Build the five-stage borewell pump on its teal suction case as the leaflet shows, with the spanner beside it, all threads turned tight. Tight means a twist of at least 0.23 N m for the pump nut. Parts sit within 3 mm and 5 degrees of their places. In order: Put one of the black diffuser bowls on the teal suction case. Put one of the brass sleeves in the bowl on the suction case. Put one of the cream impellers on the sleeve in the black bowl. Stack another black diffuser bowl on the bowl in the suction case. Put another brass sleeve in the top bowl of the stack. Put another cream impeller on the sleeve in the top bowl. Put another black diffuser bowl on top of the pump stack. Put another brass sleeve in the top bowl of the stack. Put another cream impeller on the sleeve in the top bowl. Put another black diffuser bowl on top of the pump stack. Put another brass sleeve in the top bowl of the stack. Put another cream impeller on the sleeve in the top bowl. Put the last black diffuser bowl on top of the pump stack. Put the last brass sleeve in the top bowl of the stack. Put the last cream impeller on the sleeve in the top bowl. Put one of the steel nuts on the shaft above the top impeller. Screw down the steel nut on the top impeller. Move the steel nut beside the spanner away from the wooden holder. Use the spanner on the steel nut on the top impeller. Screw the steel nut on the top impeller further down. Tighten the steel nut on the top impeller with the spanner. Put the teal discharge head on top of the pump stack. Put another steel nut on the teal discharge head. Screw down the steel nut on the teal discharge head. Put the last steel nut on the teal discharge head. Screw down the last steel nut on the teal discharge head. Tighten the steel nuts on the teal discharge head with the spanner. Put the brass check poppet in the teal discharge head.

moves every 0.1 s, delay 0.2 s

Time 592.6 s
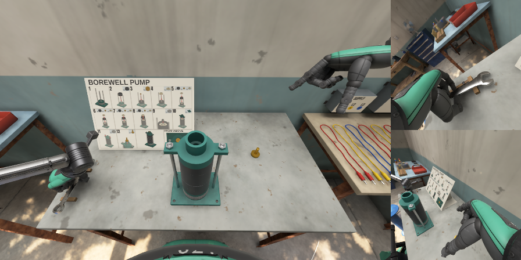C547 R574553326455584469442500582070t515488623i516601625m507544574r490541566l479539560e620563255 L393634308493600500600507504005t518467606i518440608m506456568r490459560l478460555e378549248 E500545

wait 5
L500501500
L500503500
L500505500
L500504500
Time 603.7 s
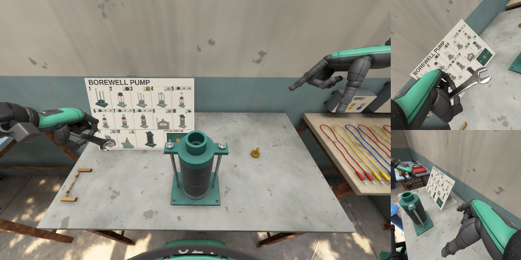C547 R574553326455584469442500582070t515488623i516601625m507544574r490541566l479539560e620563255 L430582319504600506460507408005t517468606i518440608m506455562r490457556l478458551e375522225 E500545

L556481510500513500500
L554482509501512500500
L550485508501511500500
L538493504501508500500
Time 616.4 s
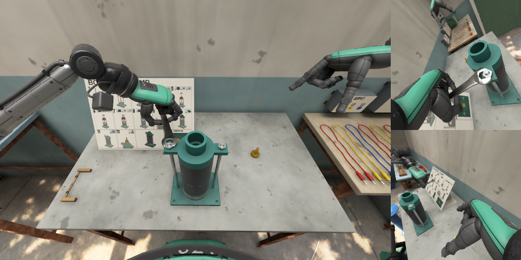C547 R574553326455584469442500582070t515488623i516601625m507544574r490541566l479539560e620563255 L480576326505600505406507466005t518468607i518440608m506455562r490457556l478458551e391558271 E500545

L500499505
L500498505
L500499503
hold
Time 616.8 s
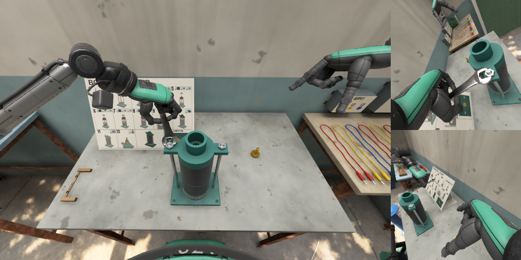C547 R574553326455584469442500582070t515488623i516601625m507544574r490541566l479539560e620563255 L479576328505600505406507466005t518468607i518441608m506455562r490457556l478458551e392558271 E500545

hold
hold
hold
hold
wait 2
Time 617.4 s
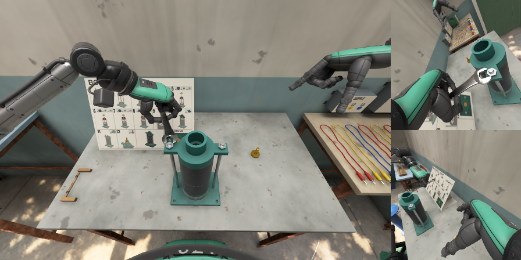C547 R574553326455584469442500582070t515488623i516601625m507544574r490541566l479539560e620563255 L479576328505600505406507466005t518468607i518441608m506455562r490457556l478458551e392558272 E500545

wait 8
L500493504
L499488509500499500500
L495493510500494500500
L491505508499489500500
L487521505499484499500
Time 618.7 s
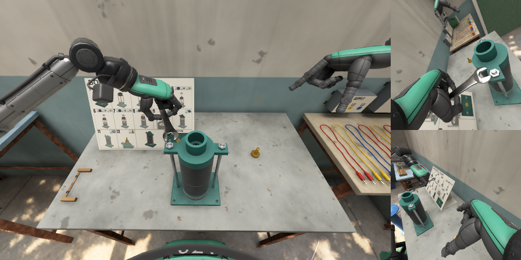C547 R574553326455584469442500582070t515488623i516601625m507544574r490541566l479539560e620563255 L479573330505600505406507465005t518468607i518441608m506455562r490457556l478458551e393558273 E500545

L485532504499481499500
L484539503499480499500
L485538503499480499500
L484537503499480499500
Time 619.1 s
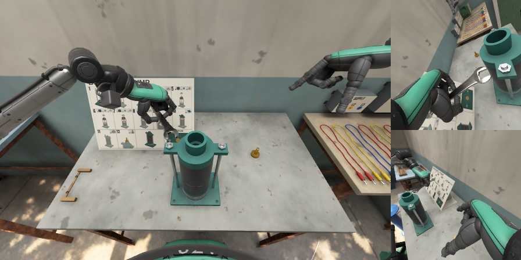C547 R574553326455584469442500582070t515488623i516601625m507544574r490541566l479539560e620563255 L474582333505600505418507444005t518468607i518441608m506455562r490457556l478458551e388559266 E500545

L482535502499479499500
L479531501499479499500
L477527500499480499500
L478521500499480500500
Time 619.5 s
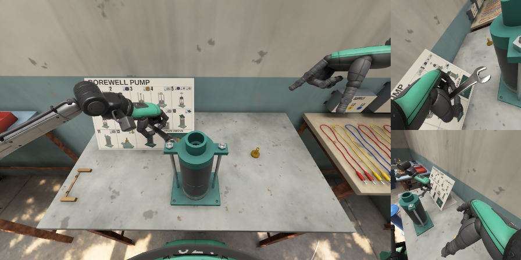C547 R574553326455584469442500582070t515488623i516601625m507544574r490541566l479539560e620563255 L467597334506600504437507422005t518468607i518441608m506455562r490457556l478458551e385561257 E500545

L480516499499480501500e494496490
L482511499500480501500t500492496i501507497
L483509498500479501500
L483508497500479501500
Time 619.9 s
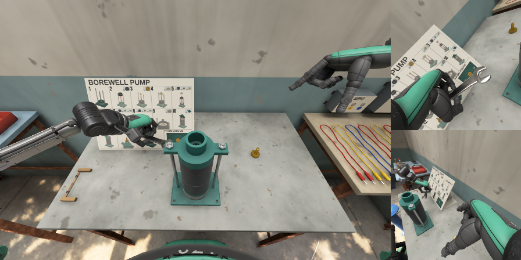C547 R574553326455584469442500582070t515488623i516601625m507544574r490541566l479539560e620563255 L459605334505600505458506409005t518468607i518441608m506455562r490457556l478458551e383560253 E500545

L482506497500480502500
L481505498500480502500
L481505498500479501500
L481504497500479501500
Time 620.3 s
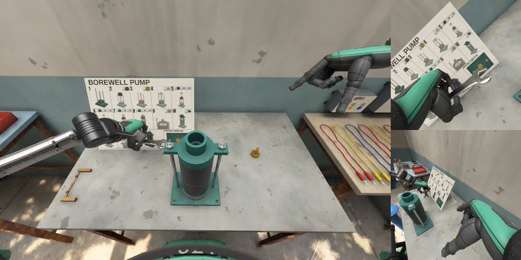C547 R574553326455584469442500582070t515488623i516601625m507544574r490541566l479539560e620563255 L451609333502600506489506401005t518468607i518440608m506455562r490457556l478458551e382561250 E500545

L480503496499480502500
L479502496499480502500
L479502496500480501500
L479502496500480501500
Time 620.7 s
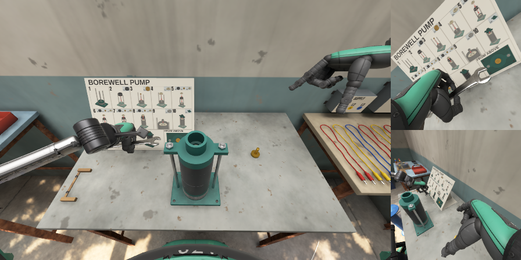C547 R574553326455584469442500582070t515488623i516601625m507544574r490541566l479539560e620563255 L444611332499600506515506401005t518468607i518440608m506455562r490457556l478458551e382562249 E500545

L479502496500480502500
L480503495499479502500
L480503494500479502500
L480503494500480501500
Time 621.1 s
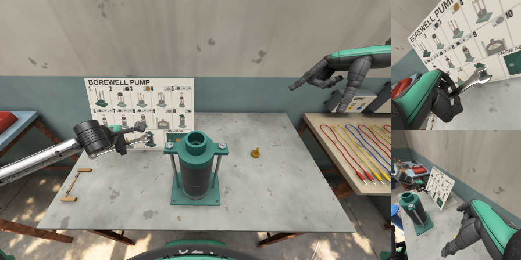C547 R574553326455584469442500582070t515488623i516601625m507544574r490541566l479539560e620563255 L435612331497600505542506410005t518468607i518440608m506455562r490457556l478458551e382563249 E500545

L481503494500480501500
L480504493499480501500
L478506492499480502500
L473508489499480501500e498498497
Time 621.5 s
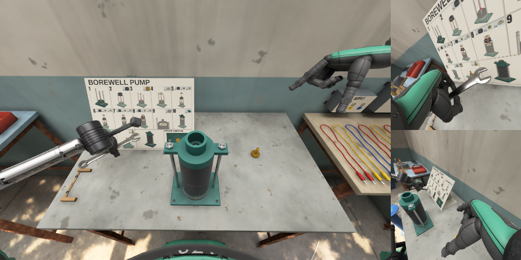C547 R574553326455584469442500582070t515488623i516601625m507544574r490541566l479539560e620563255 L427613328494600504566507425005t518468607i518440608m506455562r490457556l478458551e383565249 E500545

L470510487500480501500e495494494
L469511484500479501500e494493492
L470512483500479500500
L471513482499479500500
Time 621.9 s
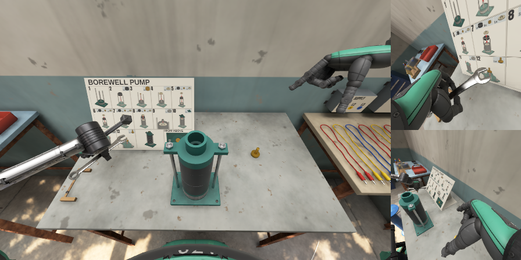C547 R574553326455584469442500582070t515488623i516601625m507544574r490541566l479539560e620563255 L416616324492600501585507447005t518468607i518440608m506455562r490457556l478458551e383565247 E500545

L472513481499480501500
L472514481499480501500
L472514481500480501500
L476515483500481500500
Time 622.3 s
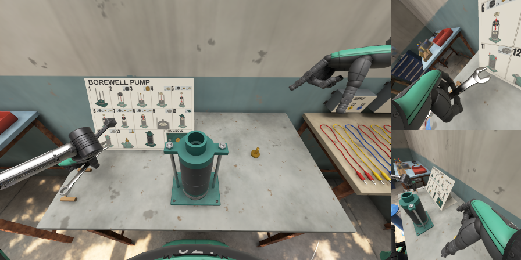C547 R574553326455584469442500582070t515488623i516601625m507544574r490541566l479539560e620563255 L403623316492600498597507477005t518468607i518440608m506455562r490457556l478458551e381562243 E500545

L480516485500483500500
L486517490500489500500
L492516495
L498511498
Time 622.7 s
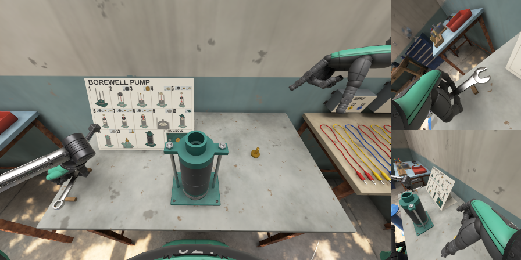C547 R574553326455584469442500582070t515488623i516601625m507544574r490541566l479539560e620563255 L394629310493600497600507500005t518468607i518440608m506455562r490457556l478458551e380562241 E500545

L500506499
L500503500
L500502500
hold
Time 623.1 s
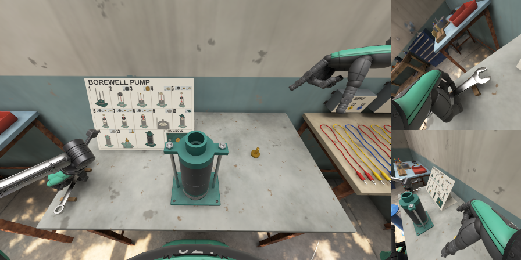C547 R574553326455584469442500582070t515488623i516601625m507544574r490541566l479539560e620563255 L392634308493600497600507504005t518468607i518440608m506455562r490457556l478458551e381563240 E500545

hold
hold
hold
L500501500
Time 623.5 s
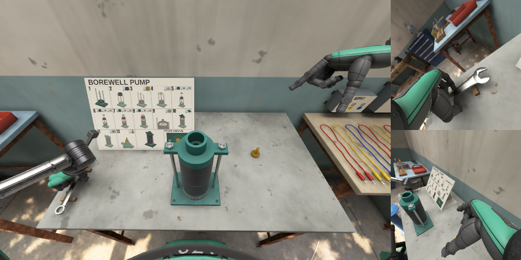C547 R574553326455584469442500582070t515488623i516601625m507544574r490541566l479539560e620563255 L392634308493600497600507504005t518468607i518440608m506455562r490457556l478458551e381564240 E500545

L500503500
L500505500
L500506500
L500506499
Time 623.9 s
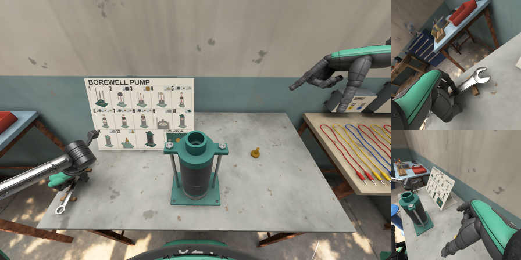C547 R574553326455584469442500582070t515488623i516601625m507544574r490541566l479539560e620563255 L392635308493600497600507504005t518468607i518440608m506455562r490457556l478458551e381564240 E500545

L501505499
L500505500
L500499500
Lt501494498i501505498
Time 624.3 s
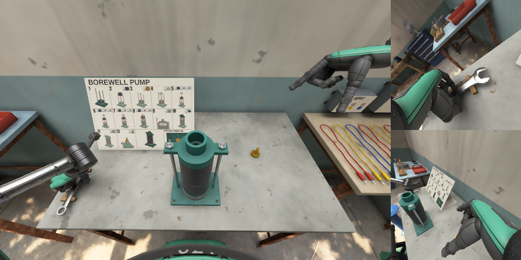C547 R574553326455584469442500582070t515488623i516601625m507544574r490541566l479539560e620563255 L392637308493600497600507504005t518468606i518440608m506455562r490457556l478458551e381565240 E500545

Li501505498
hold
Lt500496499i501505498
Lt500496499i501505499
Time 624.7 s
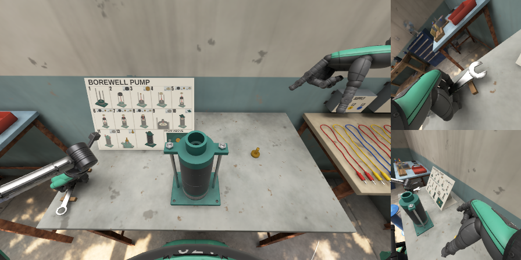C547 R574553326455584469442500582070t515488623i516601625m507544574r490541566l479539560e620563255 L392637308493600497600507504000t518461604i519446606m506455562r490457556l478458551e382565240 E500545

Lt500498500i500503500
Lt500499500i500501500m500500501r500500501
Lt499505501i499493501m500501505r500501502l500500502
Lt499512503i498485501m500500506r500502505l501503505
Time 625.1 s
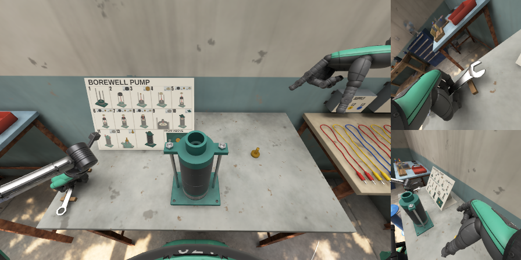C547 R574553326455584469442500582070t515488623i516601625m507544574r490541566l479539560e620563255 L392637308493600497600507504000t518460605i520449606m506455562r490457556l478458551e381565240 E500545

Lt499514503i498484501m500500506r500503508l500502504
Li498487500m500500505l500501503
Lt500505499i499492499m500500504r500501505l500500502
Lm500500505r500500502
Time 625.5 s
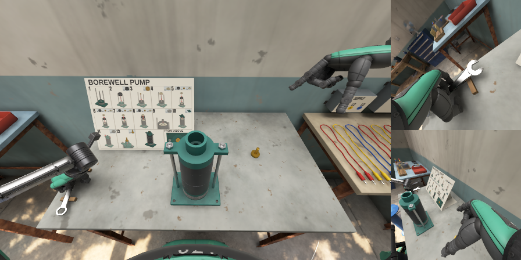C547 R574553326455584469442500582070t515488623i516601625m507544574r490541566l479539560e620563255 L392637308493600497600507504011t517471607i518435608m506456568r490459561l478461555e381565240 E500545

Lt500501499m500500503l501500502
hold
Li500502500l500500502
Li500503500
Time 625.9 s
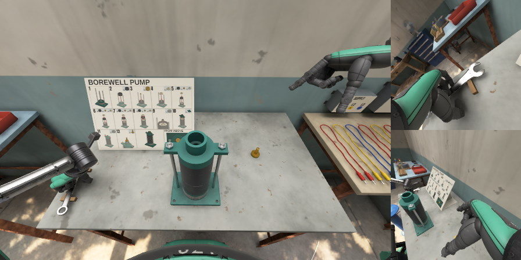C547 R574553326455584469442500582070t515488623i516601625m507544574r490541566l479539560e620563255 L392637308493600497600507504019t517476607i517427607m506456574r490460566l478461558e381565240 E500545

Li500503500l500500501
Li500503500
hold
hold
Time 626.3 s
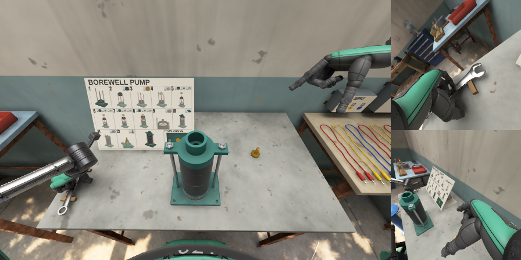C547 R574553326455584469442500582070t515488623i516601625m507544574r490541566l479539560e620563255 L392637308493600497600507504019t517476607i517429607m506456574r490460566l478461559e381565240 E500545

hold
hold
hold
hold
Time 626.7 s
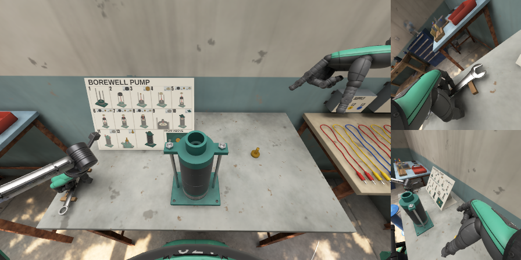C547 R574553326455584469442500582070t515488623i516601625m507544574r490541566l479539560e620563255 L392637308493600497600507504017t517476607i517431607m506456574r490460566l479461560e381565240 E500545

L498500500
L497500500
L497500500
hold
